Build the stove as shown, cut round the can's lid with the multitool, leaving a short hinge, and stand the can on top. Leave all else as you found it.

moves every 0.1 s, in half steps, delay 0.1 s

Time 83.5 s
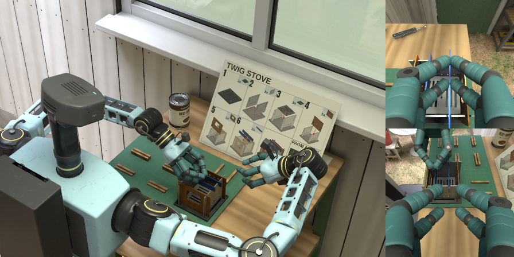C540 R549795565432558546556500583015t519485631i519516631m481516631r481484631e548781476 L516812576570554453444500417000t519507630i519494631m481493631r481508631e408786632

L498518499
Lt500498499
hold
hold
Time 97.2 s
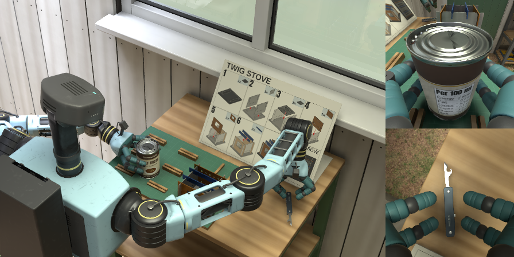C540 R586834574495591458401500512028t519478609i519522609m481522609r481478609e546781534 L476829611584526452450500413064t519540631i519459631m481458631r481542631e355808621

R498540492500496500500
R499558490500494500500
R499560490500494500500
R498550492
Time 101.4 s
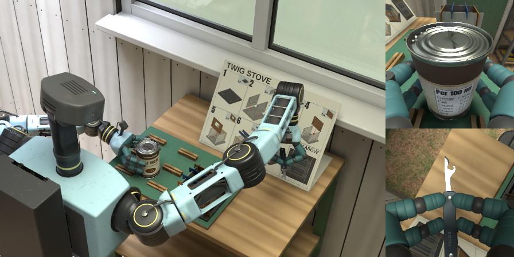C540 R574800580497592461400500508005t519489606i519510605m481515608r481487608e542755532 L476829611584526452450500413064t519539631i519459631m481458631r481542631e355808621

R366484550522500501500i500499499
R362498553524500502500m500493495
R359504553524500502500
R359506553526500503500m500493496r500506496
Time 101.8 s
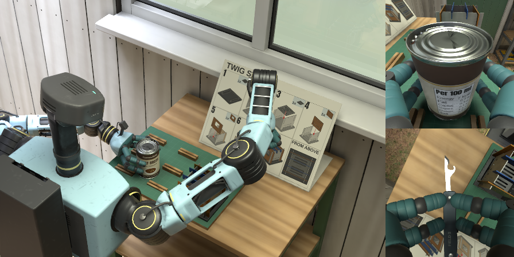C540 R554797588498596471400500507003t519489605i519508604m481515608r481487608e542750528 L476829611584526452450500413064t519539631i519459631m481458631r481542631e355808621

R358508555526500503500i500501501m500494496
R356508554526500503500
R356508554526500503500t500500501
R356508554526500503500
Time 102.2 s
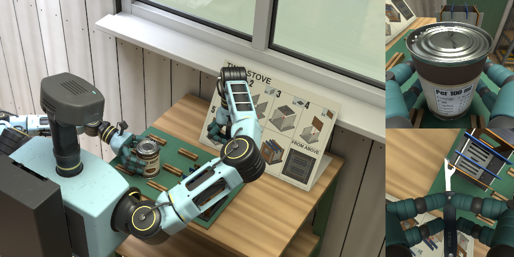C540 R532798596498599484400499507004t519489605i519509605m481515608r481487608e540749529 L476829611584526452450500413064t519539631i519459631m481458631r481542631e355808621

R358508555526498503500e474484534
R358508555526498503500e469484538
R359508553528498504500e465484542
R359508553528500504500
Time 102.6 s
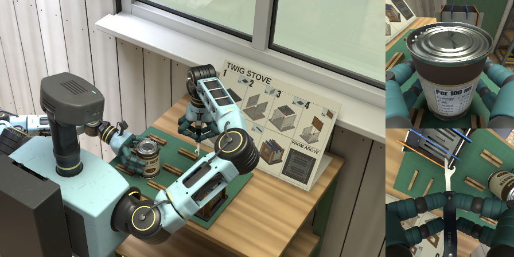C540 R510800605498600497400498506004t519489606i519509605m481515608r481487608e535746535 L476829611584526452450500413064t519539631i519459631m481458631r481542631e355808621

R359508553528500504500t500499500m500495497r500505497
R359508553526498503500i500501501
R371508549524498502500
R391506542521498503500i500501500
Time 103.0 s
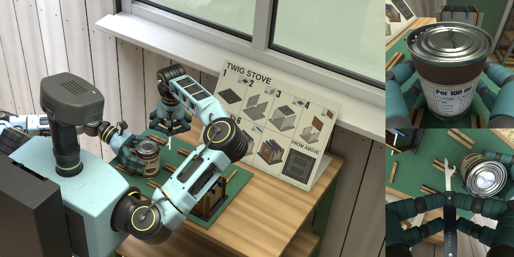C540 R488801614497599510400496505005t519488606i519510605m481515608r481486608e527744543 L476829611584526452450500413064t519539631i519459631m481458631r481542631e355808621

R421504529t500500499i500500499m500494496r500506496
R454502515510500503500t500501499i500499499m500493496
Rr500507495
R493500501i500498499m500492495r500508495
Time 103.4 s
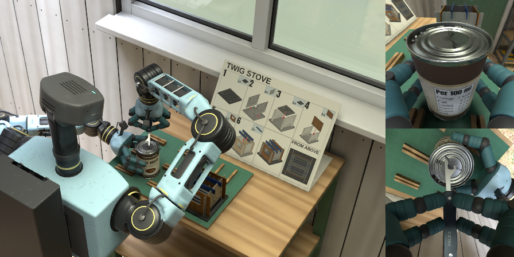C540 R476802618496598517400495504005t519489606i519510605m481515608r481486608e523743547 L476829611584526452450500413064t519539631i519459631m481458631r481542631e355808621

hold
hold
Rm500493495r500507495
R500504496i500501500
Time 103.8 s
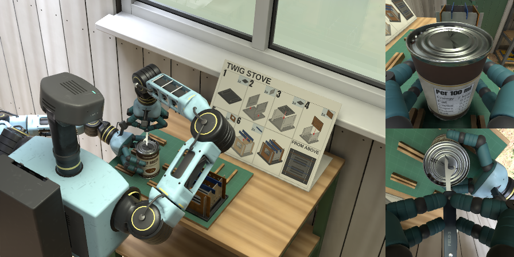C540 R476802619496598518400495504003t519489606i519508604m481515608r481487608e523743547 L476829611584526452450500413064t519539631i519459631m481458631r481542631e355808621

R500512491500504500500i500501501m500494496r500506496
R499522486500508500500
R498526483500512500500
R497522480500510500500
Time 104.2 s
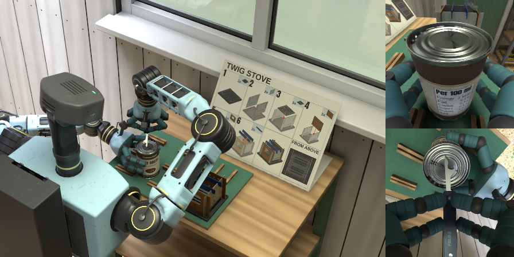C540 R476804618496598518400495507004t519489606i519509605m481515608r481487608e524744546 L476829611584526452450500413064t519539631i519459631m481458631r481542631e355808621

R498512478497506501500
R498498476495502502500
R496486470490502501500
R495478468488500500500
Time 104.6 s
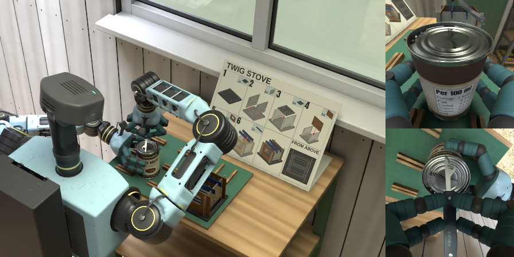C540 R475806614496599517401494510004t519489606i519509605m481515608r481487608e524743545 L476829611584526452450500413064t519539631i519459631m481458631r481542631e355808621

R495474465487500502500
R496474463487500502500
R496476463487500502500
R495480460486500501500t500499500
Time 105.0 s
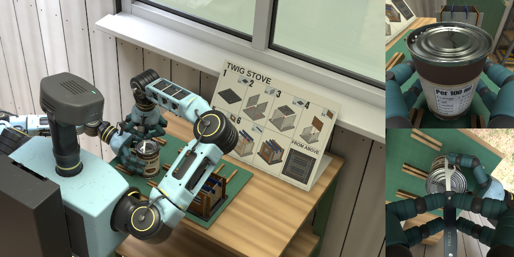C540 R475802609495599510401494511004t519489606i519509605m481515608r481487608e525742543 L476829611584526452450500413064t519539631i519459631m481458631r481542631e355808621

R494484458486500501500
R494486458486500501500
R494488458485500503500t500501500m500493496
R496496463487500502500i500499499m500493495r500507495
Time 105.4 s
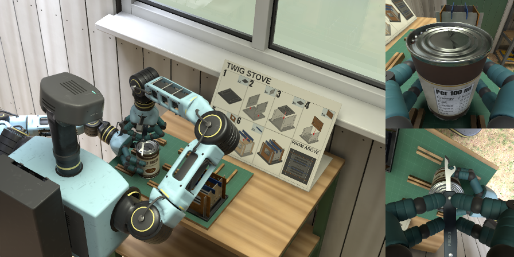C540 R474800603495600503401495511005t519488606i519509605m481515608r481487608e526741542 L476829611584526452450500413064t519539631i519459631m481458631r481542631e355808621

R497508473490500501500m500492495r500508495
R498518483
R499524490m500493495r500507495
R498528495i500501500
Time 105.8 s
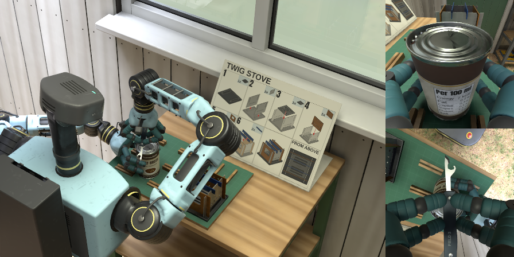C540 R474801599494600498401495512003t519489606i519508604m481515608r481487608e526741542 L476829611584526452450500413064t519539631i519459631m481458631r481542631e355808621

R499528497t500499500m500494496r500506496
R499524497i500501501
hold
R501498498
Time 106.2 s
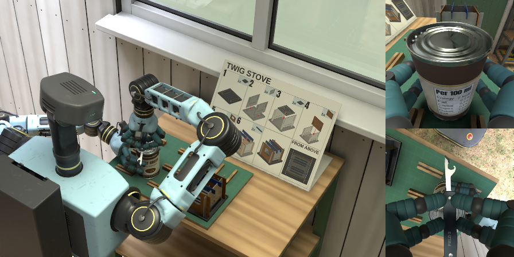C540 R473805598494600497401495512004t519489606i519509605m481515608r481487608e527743543 L476829611584526452450500413064t519539631i519459631m481458631r481542631e355808621

R501476498t500501500i500499499m500493495r500507495
R502464508498500499500
R503464527497500498500m500492495
R505476549494500499500m500493495
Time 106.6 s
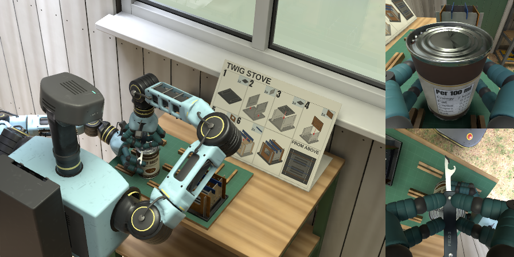C540 R474802600495600497401495512003t519489606i519509604m481515608r481487608e526742543 L476829611584526452450500413064t519539631i519459631m481458631r481542631e355808621

R506488566492500498500
R509498574491500495500i500501501m500494496r500506496
R510502575491500495500t500499500
R508508562
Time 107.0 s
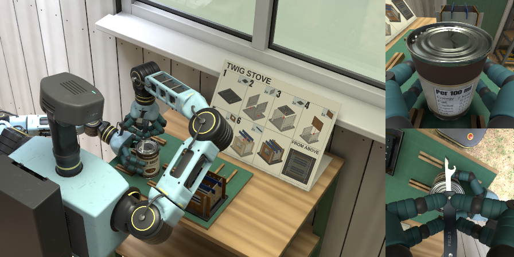C540 R475800609496600492401497512003t519490606i519509604m481515608r481487608e518745551 L476829611584526452450500413064t519539631i519459631m481458631r481542631e355808621

R504516537
R503518515
R502512501501500498500t500501500m500493496
R501506498i500499499m500493495r500507495
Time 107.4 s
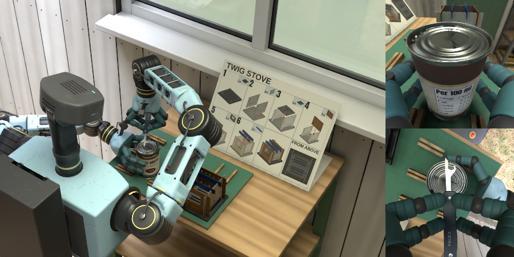C540 R475803615497599490401498512004t519489606i519509605m481515608r481487608e515747555 L476829611584526452450500413064t519539631i519459631m481458631r481542631e355808621

hold
hold
Rm500493496
Rt500499500i500501501m500494496r500506496
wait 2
R502498497
Rm500493496
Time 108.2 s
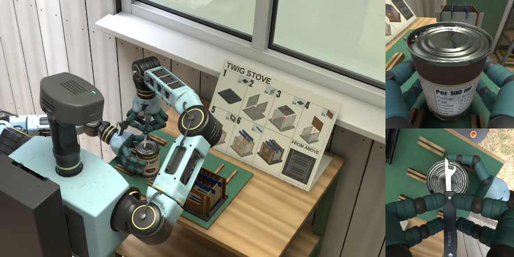C540 R475803616498599490401499512004t519489606i519509605m481515608r481487608e515747555 L476829611584526452450500413064t519539631i519459631m481458631r481542631e355808621

Rt500501500i500499499r500507495
Rm500493495
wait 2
R500496496516500500500m500493496
R502492497533498498500t500499500i500501501m500494496r500506496
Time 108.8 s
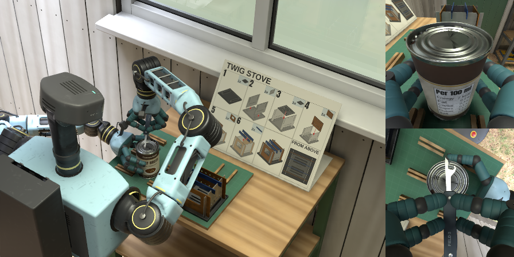C540 R476803616498600491401499512003t519490606i519509604m481515608r481487608e516747554 L476829611584525452450500413064t519539631i519459631m481458631r481542631e355808621

R503488495549498498500
R503486495557498498500
R501486494561500498500e545462429
R499488493558500499500m500493496e538464429
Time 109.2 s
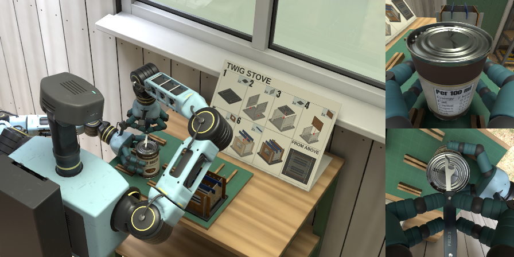C540 R476802616499598519401497511004t519489606i519509605m481515608r481487608e523741545 L476829611584526452450500413064t519539631i519459631m481458631r481542631e355808621

R498500487544500500500t500501500i500499499r500507495
R497514480528498500500m500493495
R497520480
R497520480
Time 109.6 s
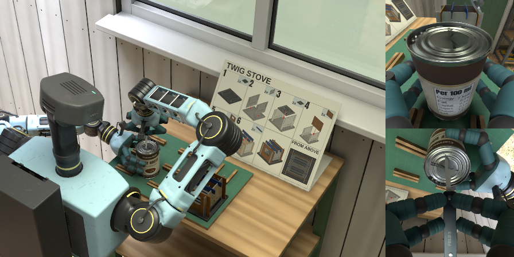C540 R476803614499592539401495509003t519490606i519509604m481515608r481487608e527738537 L476829611584526452450500413064t519539631i519459631m481458631r481542631e355808621

R497512485m500493496
Rt500499500i500501501m500494496r500506496
hold
hold
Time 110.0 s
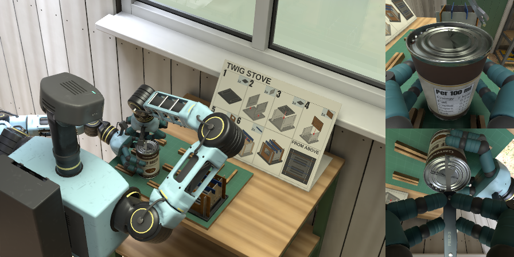C540 R476804613499592539401495509004t519489606i519509605m481515608r481487608e528738537 L476829611584526452450500413064t519539631i519459631m481458631r481542631e355808621

hold
R499494502i500500499m500493496
R498488508t500501500i500499499r500507495
R498490515m500493495
R501494519
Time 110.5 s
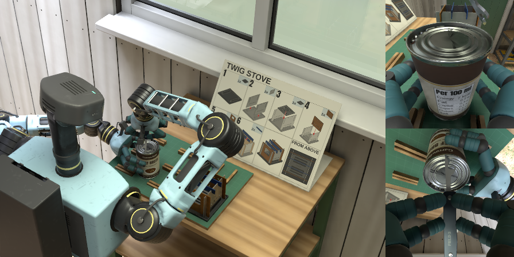C540 R475803614499592539401495509003t519489606i519509604m481515608r481487608e527738537 L476829611584526452450500413064t519539631i519459631m481458631r481542631e355808621

R501502514
R501508507
R500510500t500499500i500501501m500494496r500506496
R499510493
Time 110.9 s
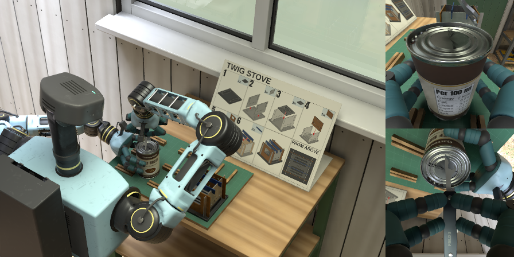C540 R475804616499592539401495509003t519490606i519509604m481515608r481487608e526739539 L476829611584526452450500413064t519539631i519459631m481458631r481542631e355808621

R499508490
R499504490
R499502493i500500499m500493496
Rt500501499i500499499r500507495
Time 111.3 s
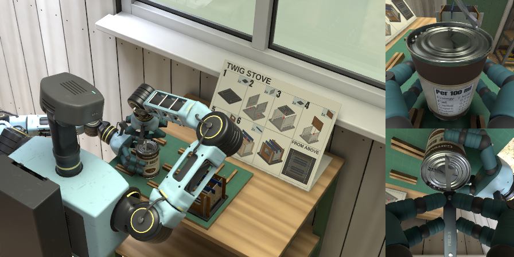C540 R475805615499592539401495509004t519489606i519509605m481515608r481487608e527739538 L476829611584526452450500413064t519539631i519459631m481458631r481542631e355808621

R500500496t500501500m500493495
hold
hold
R502500497
R503502495m500493496
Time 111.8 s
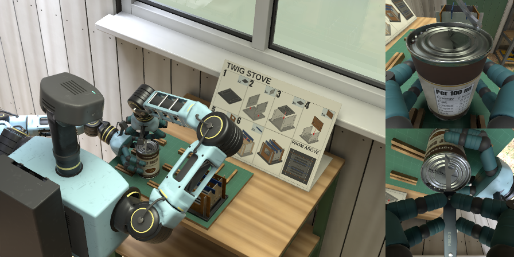C540 R475806615499592539401495509003t519490606i519509604m481515608r481487608e527739538 L476829611584526452450500413064t519539631i519459631m481458631r481542631e355808621

R503500490497500501500t500499500i500501501m500494496r500506496
R501496487496500500500
R498492483490500501500
R498488478487500502500
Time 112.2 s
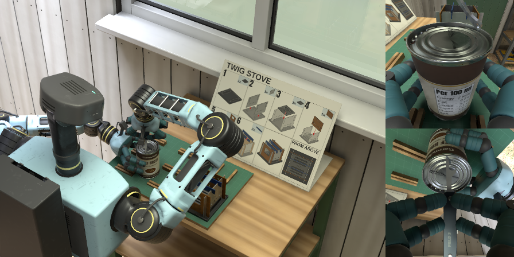C540 R476805614499593538401495509004t519489606i519509605m481515607r481487608e527739538 L476829611584526452450500413064t519539631i519459631m481458631r481542631e355808621

R497484473482500504500t500501500i500499500m500493496r500507496
R496482466477500503500i500499499r500507495
R497482461473500503500
R496482459471500502500
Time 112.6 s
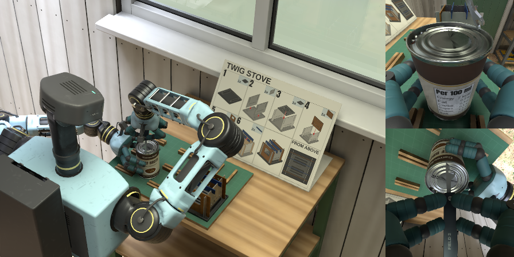C540 R475803610498596529401495510003t519490606i519509605m481515607r481487607e527739538 L476829611584526452450500413064t519539631i519459631m481458631r481542631e355808621

R495484456469500503500r500506496
R493486455466500504500t500499500i500501500
R493488455463500504500i500501501m500494497
R495490460462500506500r500506497
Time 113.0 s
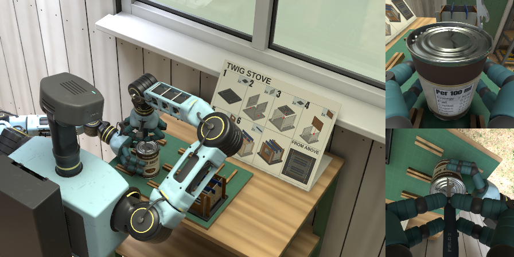C540 R474800602496599510401495511004t519489606i519509604m481515607r481487607e527739539 L476829611584526452450500413064t519539631i519459631m481458631r481542631e355808621

R497502473472500505500m500494496r500506496
R498514483t500501500i500499500m500493496r500507496
R500524491i500499499m500492495
R500530496496500500500r500507496
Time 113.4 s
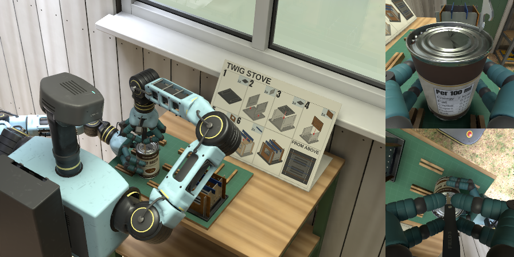C540 R474800598494600499401494512004t519489606i519509605m481515607r481487607e526740541 L476829611584526452450500413064t519539631i519459631m481458631r481542631e355808621

R501534498
R501532498m500493496
R501526498r500506497
Rt500499500i500501501m500494497
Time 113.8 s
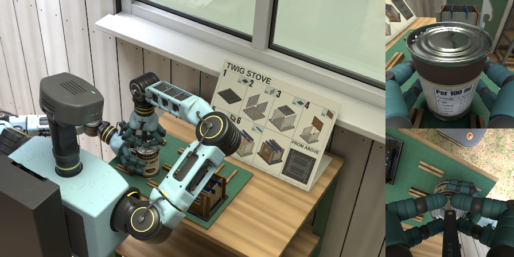C540 R474803598494600498401495512002t519490606i519508604m481515607r481487606e526741541 L476829611584526452450500413064t519539631i519459631m481458631r481541631e355808621

hold
R501522498
Rm500493497
Rt500501499i500499499m500493496
